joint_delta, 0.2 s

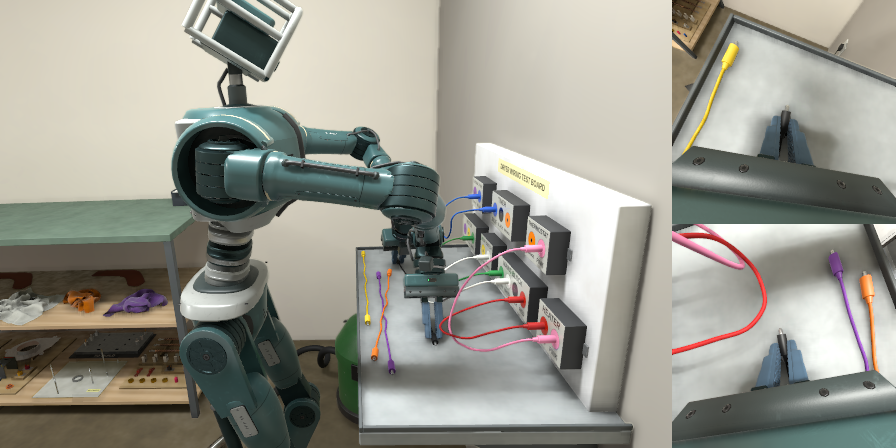R joints 84 12 -119 88 -100 91 -9, 423 -139 15, -1 -52 -85, -100 2 0, 11. L joints 84 38 -119 103 -111 91 -11, 393 284 15, -7 53 -85, 99 12 0, 12. Torso joints 470. Base. Camera 263 -964 507, -4 96 -29, 100 3 -4

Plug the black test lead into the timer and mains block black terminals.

R515508507520511510502489 L514508504524502511506489 B500500500
